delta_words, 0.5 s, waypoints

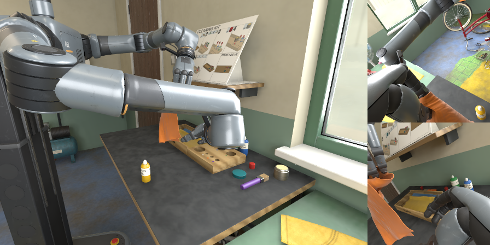R 22 230 604, -68 49 54, 62 0 78, 47, tips 16 15 124, 26 79 125, 6 78 125, -15 79 121. L -29 104 693, -20 98 -2, -12 0 99, 0, tips 12 -40 123, 23 -47 124, 6 -53 125, -13 -48 121. Camera 417, 0 29 96, 100 1 0

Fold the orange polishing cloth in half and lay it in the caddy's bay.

R left 8 up 13 away 7 tipaway 1 ccw 4 tipleft 1 open 1t500500500i500499500m500500500r500500500 L left 3 near 4 cw 7 open 1t511461477i498522488m500514493r500500500
